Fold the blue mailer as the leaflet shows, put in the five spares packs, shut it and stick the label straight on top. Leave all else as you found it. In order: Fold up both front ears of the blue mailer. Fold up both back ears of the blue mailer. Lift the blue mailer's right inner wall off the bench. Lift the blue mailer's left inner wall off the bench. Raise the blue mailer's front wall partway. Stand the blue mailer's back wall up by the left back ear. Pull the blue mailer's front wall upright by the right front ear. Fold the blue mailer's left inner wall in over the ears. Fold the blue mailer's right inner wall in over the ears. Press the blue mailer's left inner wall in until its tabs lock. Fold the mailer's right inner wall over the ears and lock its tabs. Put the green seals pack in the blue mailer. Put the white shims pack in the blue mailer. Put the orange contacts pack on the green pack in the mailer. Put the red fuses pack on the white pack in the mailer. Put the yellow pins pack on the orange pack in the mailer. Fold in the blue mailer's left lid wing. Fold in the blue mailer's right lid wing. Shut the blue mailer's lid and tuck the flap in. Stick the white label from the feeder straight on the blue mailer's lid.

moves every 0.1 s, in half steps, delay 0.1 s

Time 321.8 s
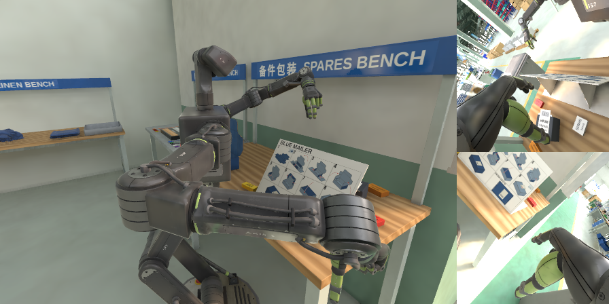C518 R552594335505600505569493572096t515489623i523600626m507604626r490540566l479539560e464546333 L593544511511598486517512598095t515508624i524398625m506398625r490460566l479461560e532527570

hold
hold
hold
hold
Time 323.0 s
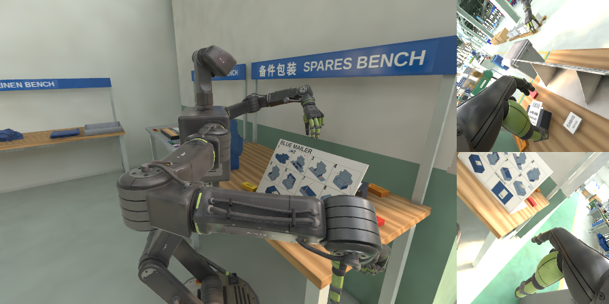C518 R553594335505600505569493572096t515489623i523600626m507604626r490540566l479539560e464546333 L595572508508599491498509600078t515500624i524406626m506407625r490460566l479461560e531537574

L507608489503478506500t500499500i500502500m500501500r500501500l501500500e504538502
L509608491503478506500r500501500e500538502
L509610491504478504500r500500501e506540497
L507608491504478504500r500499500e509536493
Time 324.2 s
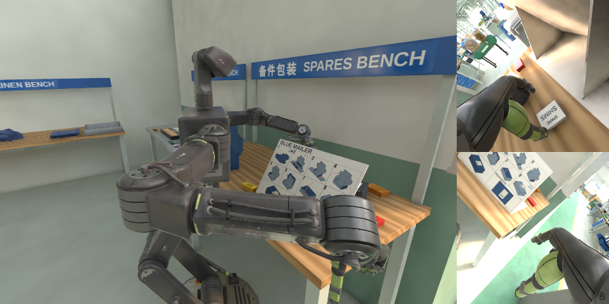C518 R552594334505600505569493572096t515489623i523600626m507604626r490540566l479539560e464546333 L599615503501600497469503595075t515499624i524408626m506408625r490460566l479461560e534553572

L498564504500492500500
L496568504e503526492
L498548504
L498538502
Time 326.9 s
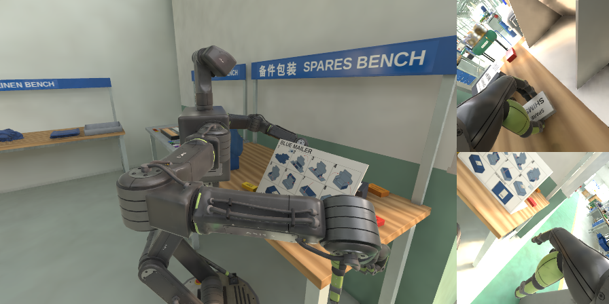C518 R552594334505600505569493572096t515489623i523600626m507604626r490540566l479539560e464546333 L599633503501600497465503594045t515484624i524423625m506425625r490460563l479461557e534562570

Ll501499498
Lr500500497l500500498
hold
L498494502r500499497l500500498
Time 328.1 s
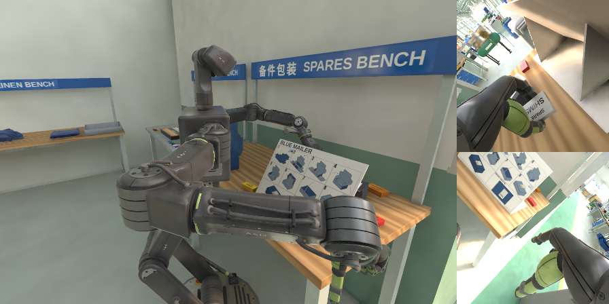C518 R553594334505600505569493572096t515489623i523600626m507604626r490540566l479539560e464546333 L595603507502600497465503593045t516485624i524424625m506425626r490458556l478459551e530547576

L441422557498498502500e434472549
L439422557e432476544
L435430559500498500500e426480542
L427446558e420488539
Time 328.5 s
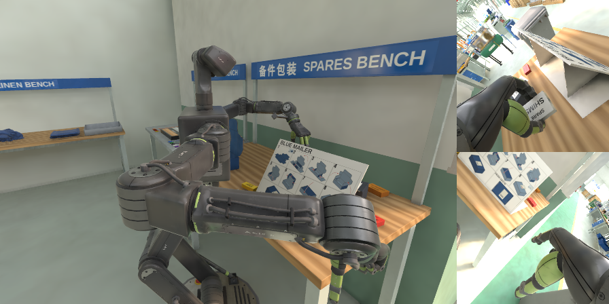C518 R552594334505600505569493572096t515489623i523600626m507604626r490540566l479539560e464546333 L581585521502600497463504593045t516485624i524424625m506425626r490458556l478458551e512540589

L417462557500500502500
L407474558
L403480560
L403482558
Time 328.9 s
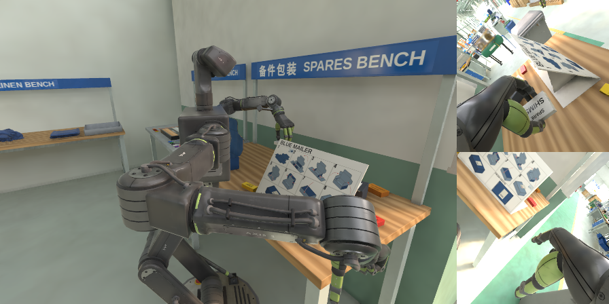C518 R552594334505600505569493572096t515489623i523600626m507604626r490540566l479539560e465546333 L562578533502600497463504593045t516485624i524424625m506425626r490458556l478458551e491541596

L405482558
L405482556
L401486554
L399490550
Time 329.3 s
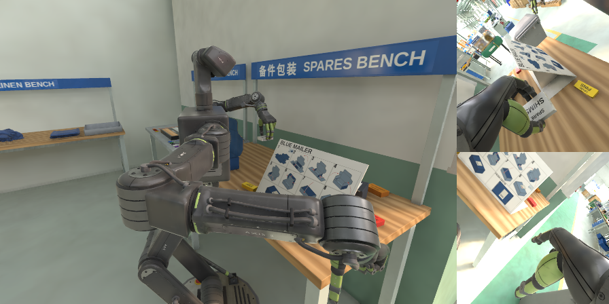C518 R552594335505600505569493572096t515489623i523600626m507604626r490540566l479539560e464546333 L541575544502600497463504593045t516485624i524424625m506425626r490458556l478458551e468547598

L398494545
L396498541t500482497r500499500e398538471
L394500539e397548463
L394500539e404544454
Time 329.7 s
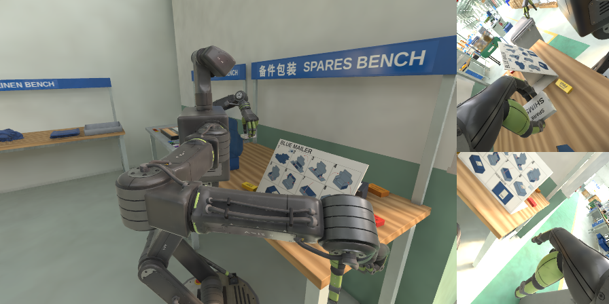C518 R552594335505600505569493572096t515489623i523600626m507604626r490540566l479539560e464546333 L522574552502600497463504593045t515485624i524424625m506425626r490457556l478458551e450552594

L394500539e412540448
L400502542e420538445
L413518557e428520446
L427530574e432486448
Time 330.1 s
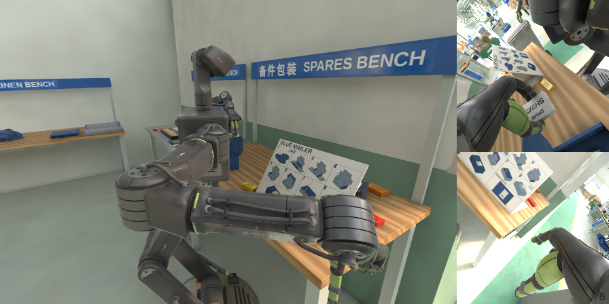C518 R552594334505600505569493572096t515489623i523600626m507604626r490540566l479539560e464546333 L498576563502600497463504593045t515485624i524424625m506425626r490457556l478458551e427563580

L435538583e436458452
L437540585e447440459
L437540585e463446469
L441540585e479452482
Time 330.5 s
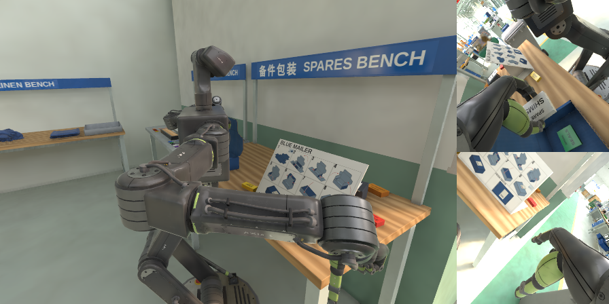C518 R552594335505600505569493572096t515489623i523600626m507604626r490540566l479539560e465546333 L485583578502600496463504593045t515485624i524424625m506425626r490457556l478458551e417556572

L455552584502498502500e496458498
L468562588502494502500e509468513
L476568588502494500500e518488524
Re498504498 L479568585502494500500e526510528
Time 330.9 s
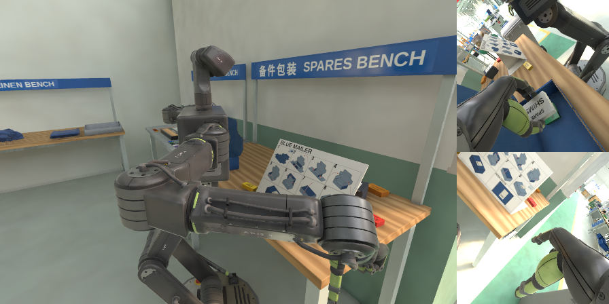C518 R552594334505600505569493572096t515489623i523600626m507604626r490540566l479539560e465546333 L475597598502600496460504591045t515485624i524424625m506425626r490457556l478458551e417547573

L482558575502494500500
L485546561
L491528535502498502500
hold
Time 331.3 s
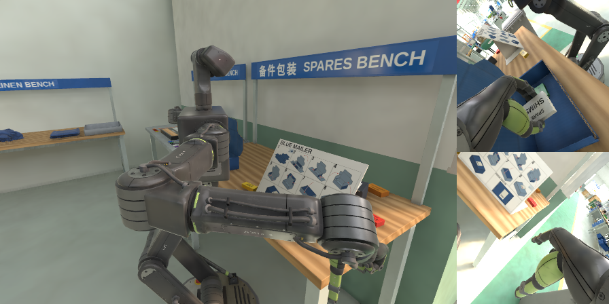C518 R552594335505600505569493572096t515489623i523600626m507604626r490540566l479539560e465546333 L472607611502600496457504590045t515485624i524424625m506425626r490457556l478458551e422550578

hold
hold
hold
hold
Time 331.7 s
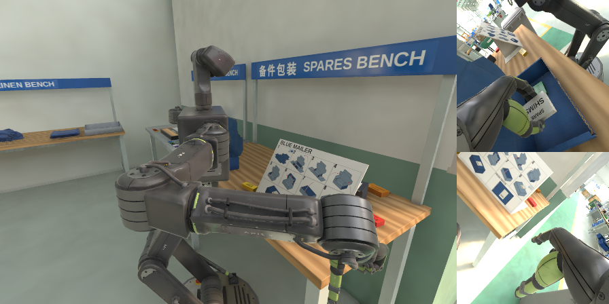C518 R552594335505600505569493572096t515489623i523600626m507604626r490540566l479539560e465546333 L472607611501600497457504590045t515485624i524424625m506425626r490457556l478458551e422550578

L504500500
L508500501
hold
L504498498
hold
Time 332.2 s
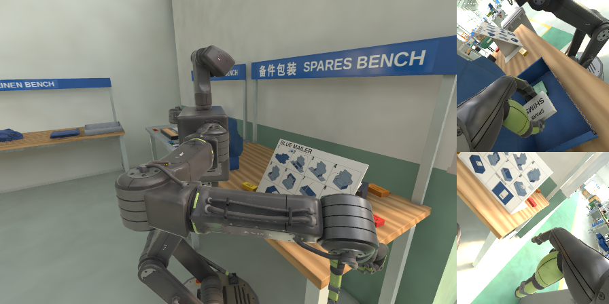C518 R552594335505600505569493572096t515489623i523600626m507604626r490540566l479539560e465546333 L472607611501600497457504590045t515485624i524424625m506425626r490457556l478458551e422550578

hold
L508536501
L512576501
L516590501
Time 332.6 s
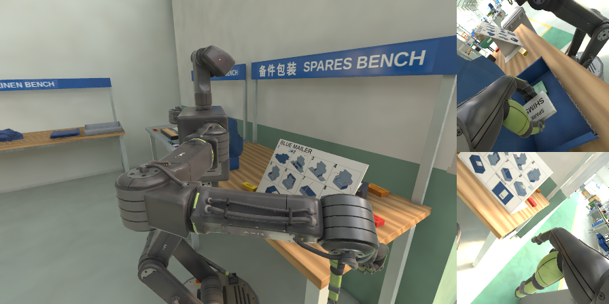C518 R552594334505600505569493572096t515489623i523600626m507604626r490540566l479539560e465546333 L473612611502600497457504590045t515485624i524424625m506425626r490457556l478458551e423552579

L514584501500502500500
L508560501
L504536500
L502524498
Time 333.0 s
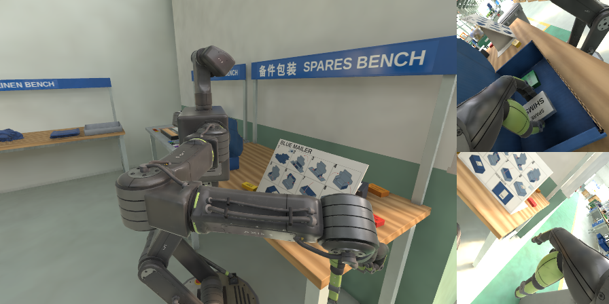C518 R552594335505600505569493572096t515489623i523600626m507604626r490540566l479539560e465546333 L475628611501600496458504591045t515485624i524424625m506425626r490457556l478458551e427557581

L502520498
L500512500
hold
hold
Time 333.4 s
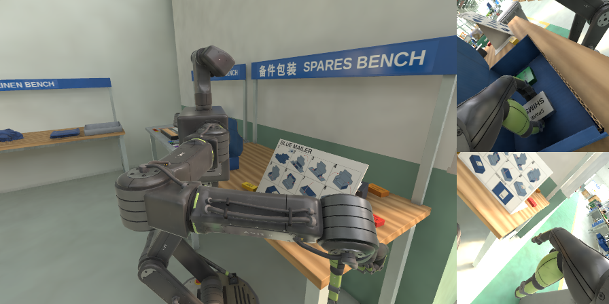C518 R552594335505600505569493572096t515489623i523600626m507604626r490540566l479539560e465546333 L475632611502600496458504591045t515485624i524424625m506425626r490457556l478458551e428558582

L502500500t501491499i500504500m500505499
Lt501500500i500500501m500501500
Lt500502500i500498500m500498500
Lt500504500i500496500m500496500
Lt500508500i500491499m500489500r500501502l500501501
Lr500500504l501503503
Lt500503500i500496500m500494500r500501504l501502505
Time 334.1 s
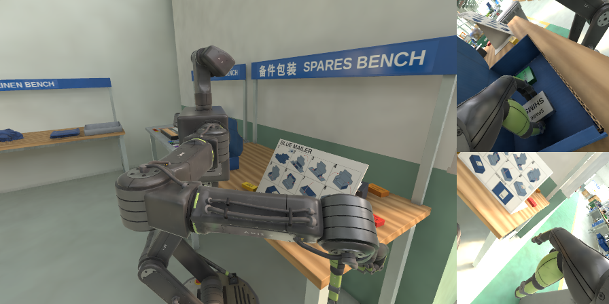C518 R552594335505600505569493572096t515489623i523600626m507604626r490540566l479539560e465546333 L475632611501600496458504591059t515491625i524417626m506417626r490458557l478459552e428558582

Lr500502506l500501503
Lr500502505l500500502
Lt500499500r500501504l500500502
L502488500m500501500
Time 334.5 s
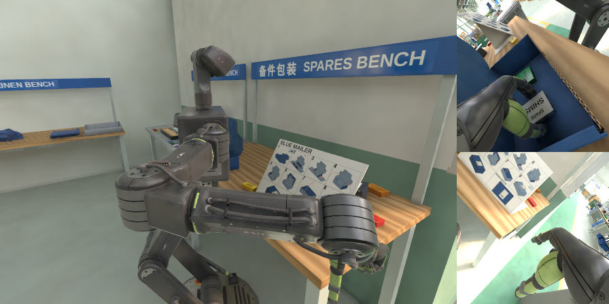C518 R552594335505600505569493572096t515489623i523600626m507604626r490540566l479539560e465546333 L475632611502600496458504591063t515492624i524415626m506414626r490460564l478461556e428558582

L502466500r500500502
L500440500l500500502
L500416500
L502402498
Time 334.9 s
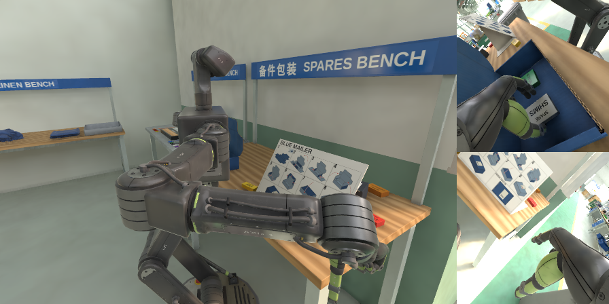C518 R552594335505600505569493572096t515489623i523600626m507604626r490540566l479539560e465546333 L475625611502600497458504591062t515492624i524415626m506415626r490460566l478461558e426555581

L502398498500500500500l501500501
L502420500
L502462500
hold
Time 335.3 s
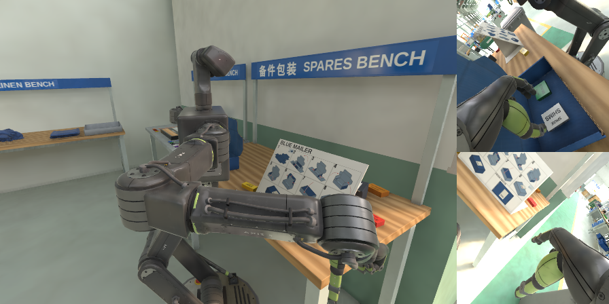C518 R552594334505600505569493572096t515489623i523600626m507604626r490540566l479539560e465546333 L475605611502600497458503591062t515492624i524415626m506415626r490460566l479461559e423549579

hold
hold
hold
L503452494500490500500t500508500i500492500m500492500
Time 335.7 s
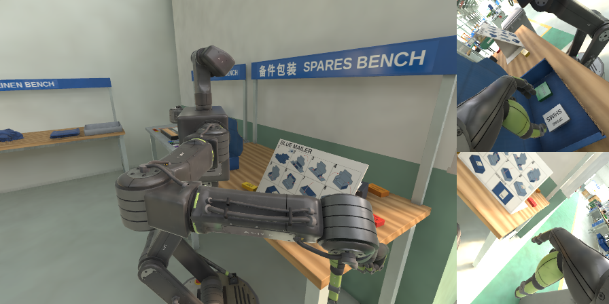C518 R552594335505600505569493572096t515489623i523600626m507604626r490540566l479539560e465546333 L475605611502600497458504591062t515492624i524415626m506415626r490460566l479461559e423549579

L503406486500480500500
L502388482500476500500
L502388482500476500500
L504390482498476500500
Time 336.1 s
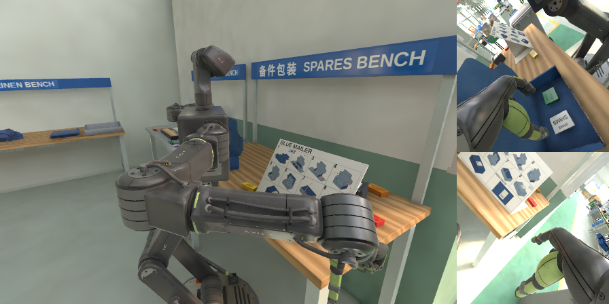C518 R552594335505600505569493572096t515489623i523600626m507604626r490540566l479539560e465546333 L475589609502600497448504585077t515499625i524407626m506407626r490460566l479461559e419545576

L509398485498474502500
L521412488494468501500
L533424491492464501500
L539430493492462503500
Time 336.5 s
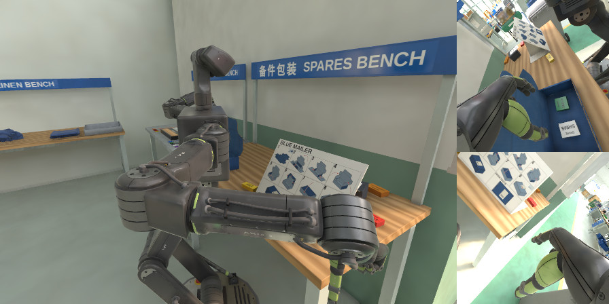C518 R552594335505600505569493572096t515489623i523600626m507604626r490540566l479539560e465546333 L478566605502600495429505570078t515500624i524407626m506407626r490460566l479461559e417537572

L539432493492462503500
L543438494490462501500
L550450496490462499500e509488507
L568472502490464499500e517504517
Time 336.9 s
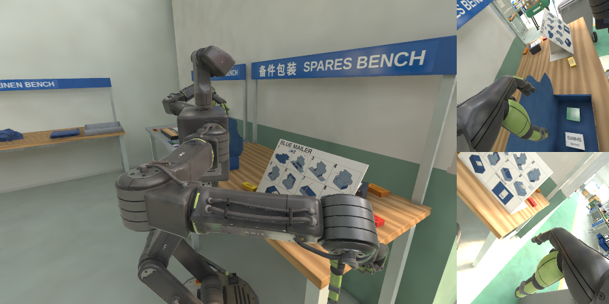C518 R552594335505600505569493572096t515489623i523600626m507604626r490540566l479539560e465546333 L486552603502599489412507547078t515500624i524407626m506407626r490460566l479461559e419531573

L584490507490462497500e518504520
L590498510490462497500e519492516
L590498510492462495500
L590500508492462495500
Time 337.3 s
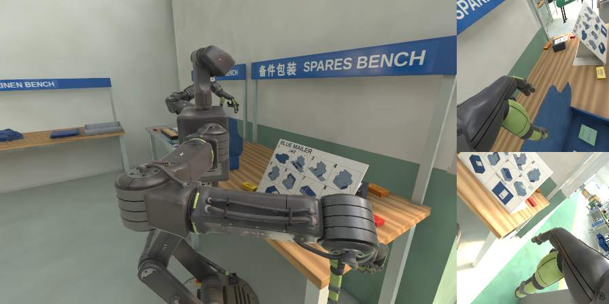C518 R552594335505600505569493572096t515489623i523600626m507604626r490540566l479539560e465546333 L504550604507598484403511520078t515500624i524407626m506407626r490460566l479461559e423530577

L590498508490462495500
L590500508490462495500
L590500510492462495500
L590500510492462495500
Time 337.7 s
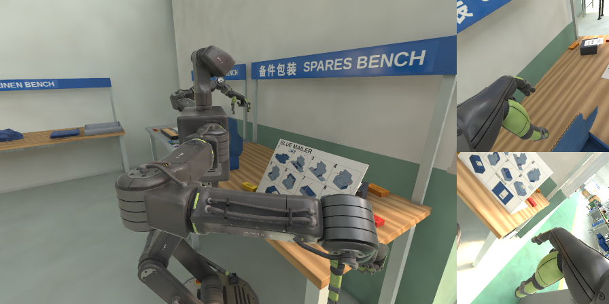C518 R552594335505600505569493572096t515489623i523600626m507604626r490540566l479539560e465546333 L520549605514597480401514495078t515500624i524407626m506407626r490460566l479461559e428527580

L590498508492462495500e539464513
L590500508492462495500e541456510
L590500508492462495500
L590500508492462497500
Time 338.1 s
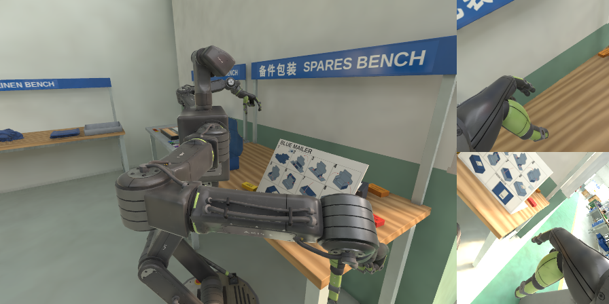C518 R552594335505600505569493572096t515489623i523600626m507604626r490540566l479539560e464546333 L539549607523595479407515467078t515500624i524407626m506407626r490460566l479461559e437520583

L588498507492462497500
L568500506494470496500
L544500504496482496500
L520498502498492498500
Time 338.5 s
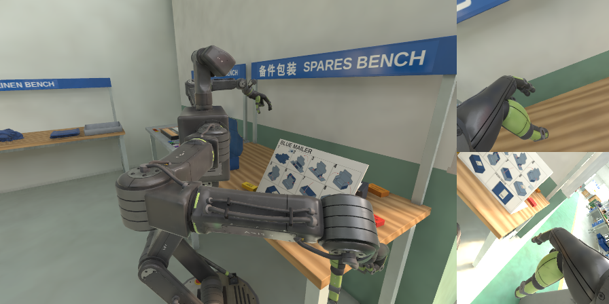C518 R552594335505600505569493572096t515489623i523600626m507604626r490540566l479539560e464546333 L557549608529593480419514444078t515500624i524407626m506407626r490460566l479461559e449511585

L506498503
L500500502
hold
hold
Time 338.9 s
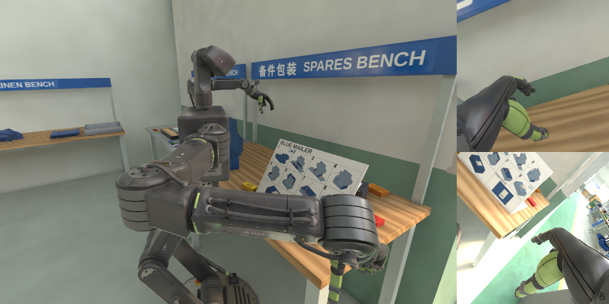C518 R552594335505600505569493572096t515489623i523600626m507604626r490540566l479539560e464546333 L560549608531593480421514441078t515500624i524407626m506407626r490460566l479461559e451510585

hold
hold
L498500502
hold
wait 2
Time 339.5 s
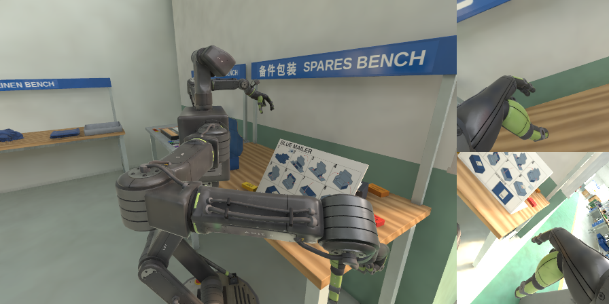C518 R552594335505600505569493572096t515489623i523600626m507604626r490540566l479539560e464546333 L559549608531593480421514441078t515500624i524407626m506407626r490460566l479461559e451510585

B500500498
L502500500500498500500 B498501491
B496503480
B495505469
B493507460
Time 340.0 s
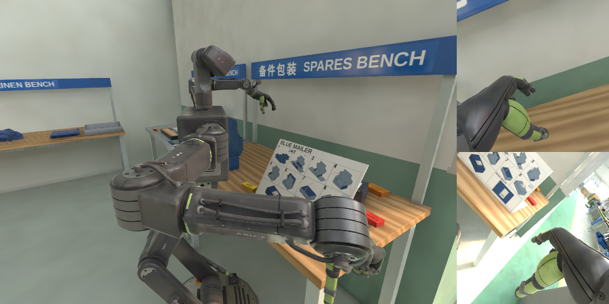C518 R546594332505600505572493569096t515489623i523600626m507604626r490540566l479539560e456546335 L564549605530593479419514443078t515500624i524407626m506407626r490460566l479461559e456509586

B491508451
B490509443
B490510435
B489512430
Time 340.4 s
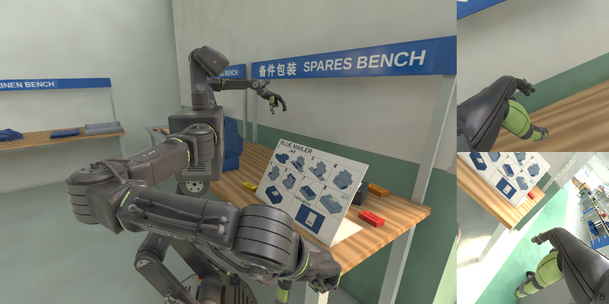C518 R521594325506600504582493557096t515489623i523600626m507604626r490540566l479539560e431546342 L581549592527593475411514456078t515500624i524407626m506407626r490460566l479461559e472509591

B487513425
B487513422
B487513419
B487513419
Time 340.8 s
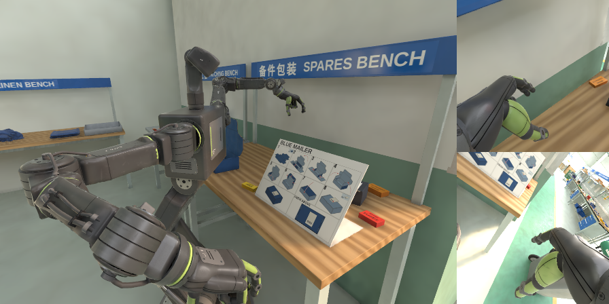C518 R488594322507600503591493540096t515489623i523600626m507604626r490540566l479539560e406546355 L599549573521593470404514475078t515500624i524407626m506407626r490460566l479461559e490509592

B486513420
B487513423
B488512426
B489511431
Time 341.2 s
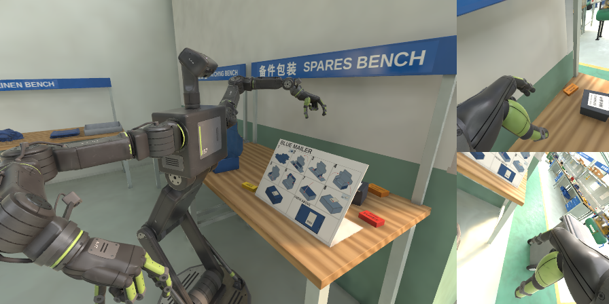C518 R443594329507600501599493514096t515489623i523600626m507604626r490540566l479539560e370546385 L616549541513593466401514501078t515500624i524407626m506407626r490460566l479461559e519509588

B489510437
B491509445
B492508453
B494506462
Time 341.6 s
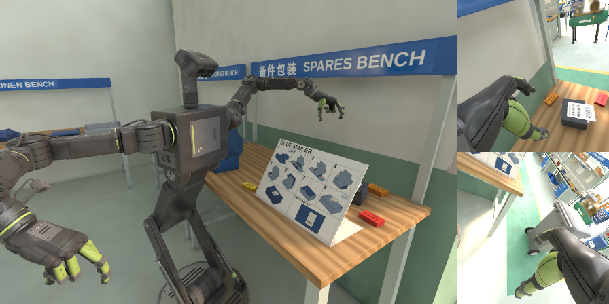C518 R417594339507600500600493498096t515489623i523600626m507604626r490540566l479539560e357546402 L623549519507593464402514517078t515500624i524407626m506407626r490460566l479461559e532509583

B495504473
B497502483
L500498498
L500498498
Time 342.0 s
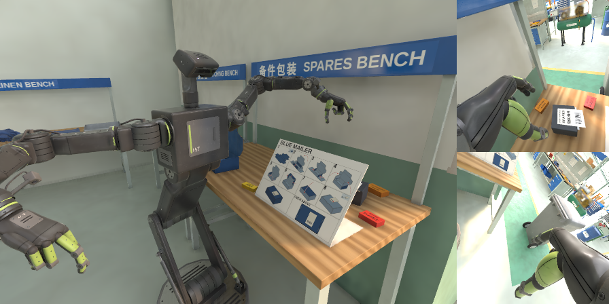C518 R404594346507600499599493489096t515489623i523600626m507604626r490540566l479539560e350546414 L625550508504593463404514526078t515500624i524407626m506407626r490460566l479461559e540509579

hold
hold
hold
hold
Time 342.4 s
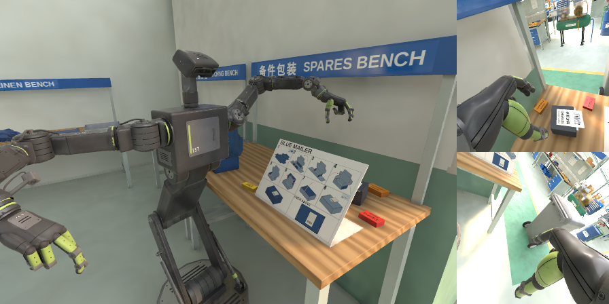C518 R404594346507600499599493489096t515489623i523600626m507604626r490540566l479539560e349546414 L625549507504593463404514526078t515500624i524407626m506407626r490460566l479461559e540509578

Le504510504
Le509528511
Le513540513
Le515544513
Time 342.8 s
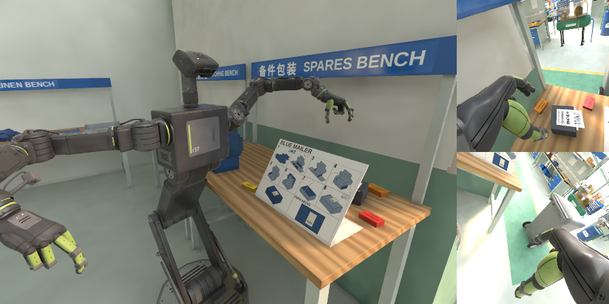C518 R404594346507600499599493489096t515489623i523600626m507604626r490540566l479539560e349546414 L625549507504593463404514526078t515500624i524407626m506407626r490460566l479461559e541512580

L504502500e517546511
L524530496498494502500e526538500
L549566486496488502500e539534485
L566586482496486502500e548538478
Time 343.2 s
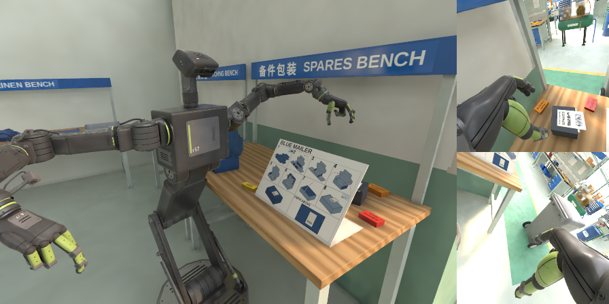C518 R404594346507600499599493489096t515489623i523600626m507604626r490540566l479539560e349546414 L630556506505592462403514522078t515500624i524407626m506407626r490460566l479461559e548523580

L570588482496486502500e550542474
L568586482496484502500e553558472
L568588482496484502500e553576468
L566588482494484501500
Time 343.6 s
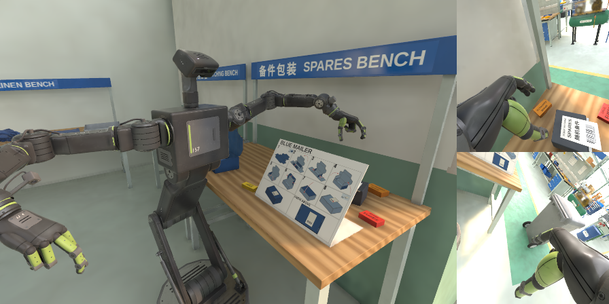C518 R404594346507600499599493489096t515489623i523600626m507604626r490540566l479539560e349546414 L645575502507591460401512511078t515500624i524407626m506407626r490460566l479461559e559536574

L566588484494484501500
L568586484494484501500
L568588484496484502500
L568586484496484502500
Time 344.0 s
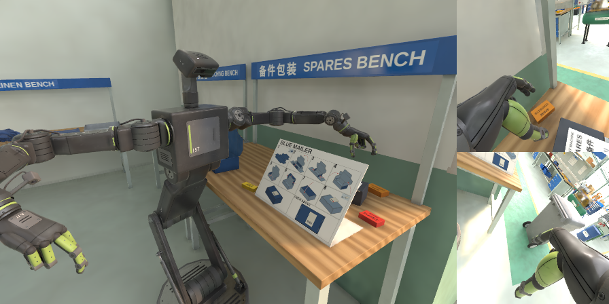C518 R404594346507600499599493489096t515489623i523600626m507604626r490540566l479539560e349546414 L659594498510590457401510499078t515500624i524407626m506407626r490460566l479461559e568560563

L566586482496484502500e527568424
L564584483496484500500
L561580485496484500500
L539554489
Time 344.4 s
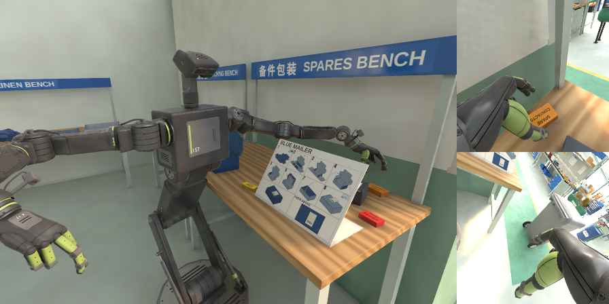C518 R404594345507600499599493489096t515489623i523600626m507604626r490540566l479539560e349546414 L673612494513588455401508488078t515500624i524407626m506407626r490460566l479461559e573573546

L516520495
L504498502500498498500
hold
L498496502
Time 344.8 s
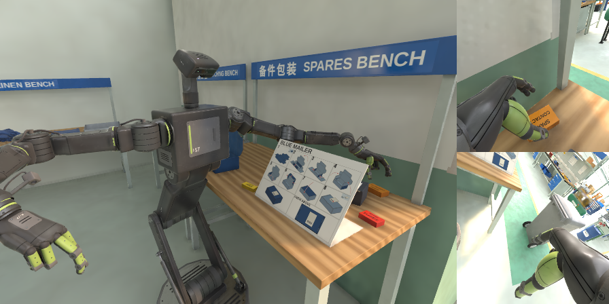C518 R404594345507600499599493489096t515489623i523600626m507604626r490540566l479539560e349546414 L675615493514588455401509486078t515500624i524407626m506407626r490460566l479461559e574574542

Le501490506
Le503480508
Le505474510
L500498502e505474508
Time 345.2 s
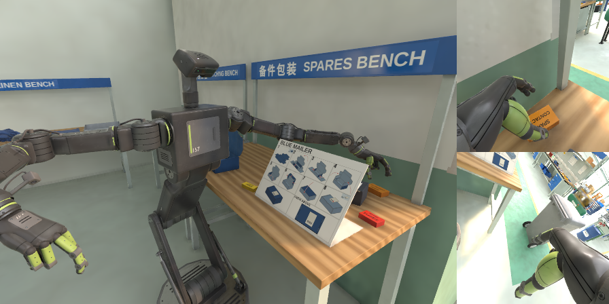C518 R404594345507600499599493489096t515489623i523600626m507604626r490540566l479539560e349546414 L675615493514588455401509486078t515500624i524407626m506407626r490460566l479461559e574570543

Le503476508
Le503476506
Le506476504
L500496502e504476504
